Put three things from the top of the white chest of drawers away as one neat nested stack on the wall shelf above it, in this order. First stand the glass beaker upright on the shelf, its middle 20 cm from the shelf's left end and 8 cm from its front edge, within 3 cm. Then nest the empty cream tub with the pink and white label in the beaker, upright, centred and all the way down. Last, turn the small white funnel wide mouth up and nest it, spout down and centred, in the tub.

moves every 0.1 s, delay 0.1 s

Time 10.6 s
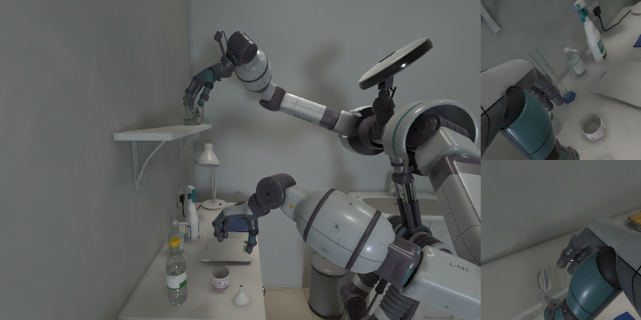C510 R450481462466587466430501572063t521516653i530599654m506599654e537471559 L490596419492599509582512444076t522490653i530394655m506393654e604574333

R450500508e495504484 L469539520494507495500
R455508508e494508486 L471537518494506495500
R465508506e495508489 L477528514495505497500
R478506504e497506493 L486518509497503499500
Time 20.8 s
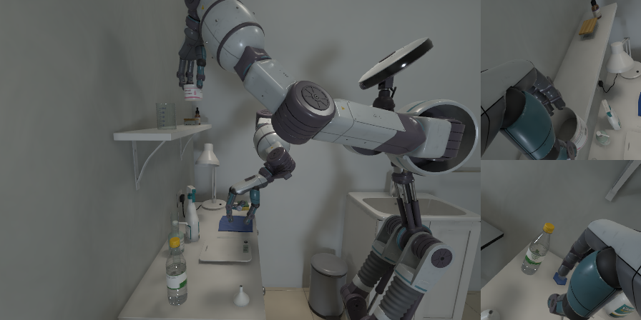C510 R496591433487598488403485483019t522531653i523585655m509554593e529505554 L452466457501600500564499423055t522480653i530405655m506405654e533490392

R497545472507491493500e494519466 L476493508
R498544473507491493500e495519465 L476495508
R497536477505493494500e497516471 L474497509500501501500
R497525484504495495500 L473498509
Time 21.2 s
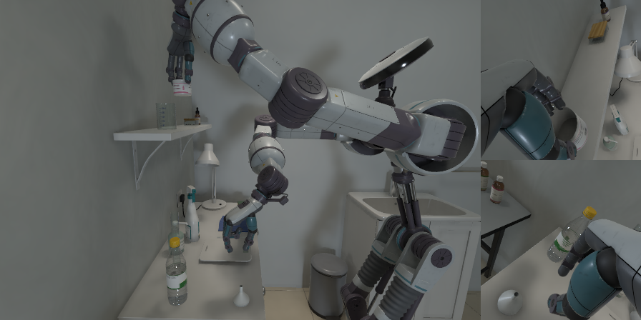C510 R496610422498600498405497469019t522531653i523585655m509554593e527512540 L442463461501600500563499423055t522480653i530405655m506405654e532482403

R498512492 L473500509
L475500509
L481500508500500502500
L486501506
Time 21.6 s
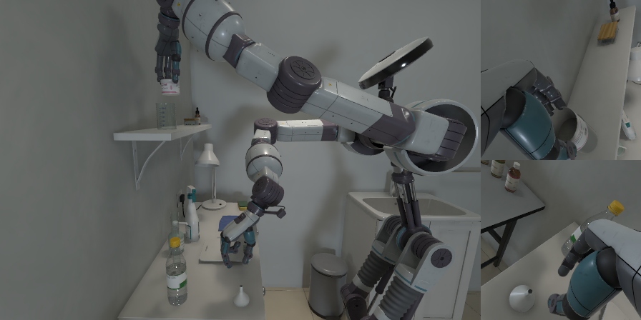C510 R495612420500600500406500467019t522531653i523585655m509554593e527514537 L432462465501600501563500422055t522480653i530405655m506405654e533471416

R500500499 L491503501
hold
hold
hold
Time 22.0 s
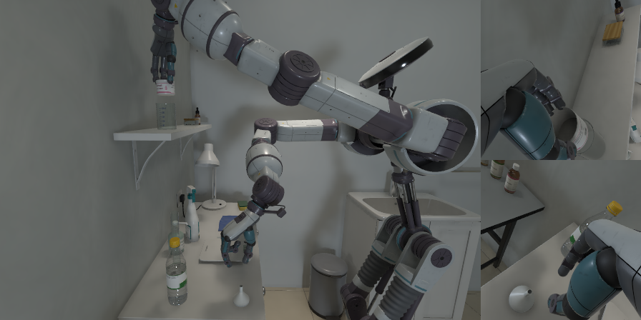C510 R495613420500600500406500467019t522531653i523585655m509554593e527514537 L430463465500600500563500422055t522480653i530405655m506405654e533470419

R503508495i500499500 L500503501505500505500
R505518489t499503500i500496500 L500507501510500509500
R506529485501500500500e500519482 L499513495513500510500
R504530485e501518482 L499510494513500509500
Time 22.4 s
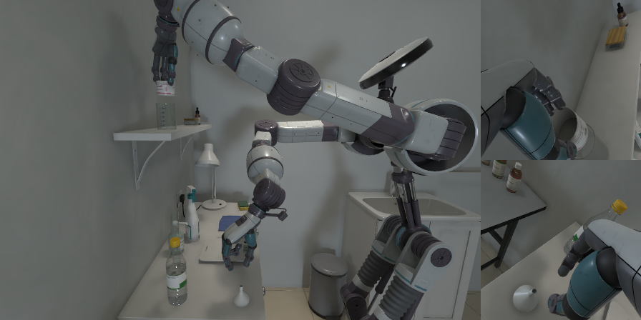C510 R497619416500600500406500467015t521533653i523582655m509554593e527519532 L429465466489599511562516423055t522480653i530405655m506405654e530486406

R503528491t500502500i500498500m500500499e502517487 L500509497509500505500
R503522498t500499500i500499500e502515493 L502508502
R501515503e501511497 L504505504t502485498i499510498
R502512502t501504499i501495499m500500499 L503506501
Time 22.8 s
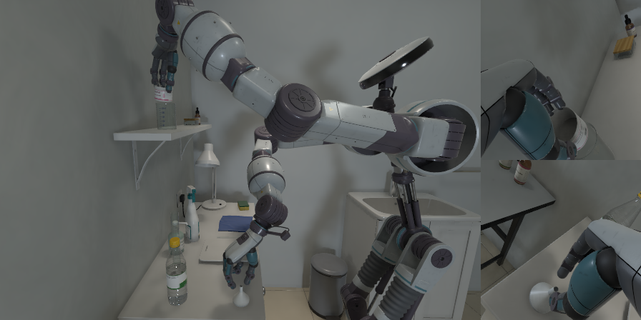C510 R498629413500600500406500467014t521534653i523581655m509554592e528525528 L429468465484597519561525425055t522480653i530405655m506405654e530495400

R500507500t500500501i500501500m500500501 L502504495
Rt501500500i500499500m500500501 L502502492
Rt500503499i500496499m500500499 L503501494499501499500
Rt500501500i500501500m499500500 L503501498497501498500
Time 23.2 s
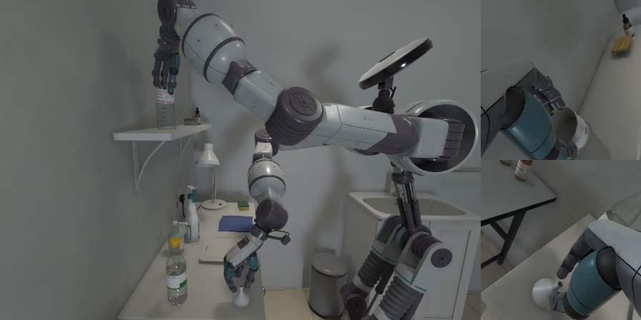C510 R498631414500600500406500467013t522534653i523580654m509554593e528527528 L430470464485597519561524425055t523481653i529405654m506405654e530496398

Rt500500501m500500501 L500501503494500495500
Rm500500501 L496502506491500493500
Ri499502501 L493504508489500491500
L493505508488500491500
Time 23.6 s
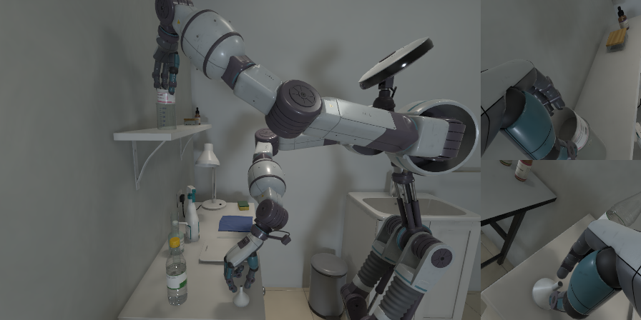C510 R498631414500600500406500467012t521535653i524580654m509554593e528527528 L430470464493599509562512422055t523481653i529405654m506405654e530486407

L496505507492500494500
L499506504
L499510500t500485498m501505499
R500500498 L498513498500499501500
